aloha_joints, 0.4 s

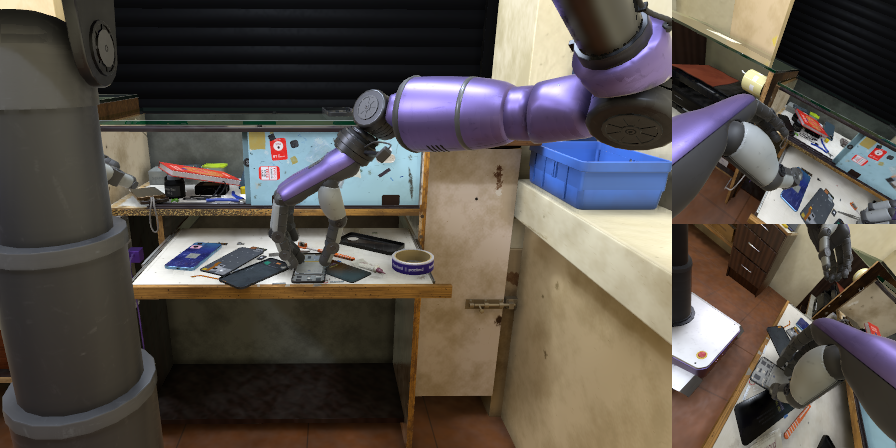R joints 31 47 -56 107 75 -58 -47, 544 -224 38, 1 -1 -100, 4 100 -1, 38, tips 26 47 218, 37 117 220, 7 105 219, -22 118 213, -49 121 191. L joints -32 -2 -11 138 -5 -36 65, 538 169 222, 57 -64 -51, -77 -64 -5, 86, tips 26 -26 218, 37 -138 219, 7 -138 219, -22 -139 213, -48 -143 191. Torso joints 545. Camera -452 -272 434, 95 -1 -31, -1 -100 0
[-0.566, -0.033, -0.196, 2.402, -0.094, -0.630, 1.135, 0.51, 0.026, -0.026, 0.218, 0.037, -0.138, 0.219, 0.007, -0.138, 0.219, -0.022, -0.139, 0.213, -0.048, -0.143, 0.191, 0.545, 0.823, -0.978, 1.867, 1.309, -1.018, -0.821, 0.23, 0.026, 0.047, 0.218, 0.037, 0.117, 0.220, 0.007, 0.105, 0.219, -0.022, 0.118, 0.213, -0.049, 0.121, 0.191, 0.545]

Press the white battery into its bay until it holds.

[-0.567, -0.033, -0.196, 2.402, -0.094, -0.629, 1.135, 0.51, 0.027, -0.026, 0.218, 0.037, -0.138, 0.219, 0.007, -0.138, 0.219, -0.022, -0.139, 0.213, -0.048, -0.142, 0.191, 0.555, 0.813, -0.981, 1.857, 1.304, -1.030, -0.816, 0.10, 0.026, 0.059, 0.218, 0.037, 0.102, 0.220, 0.007, 0.102, 0.219, -0.022, 0.103, 0.213, -0.048, 0.107, 0.191, 0.545]
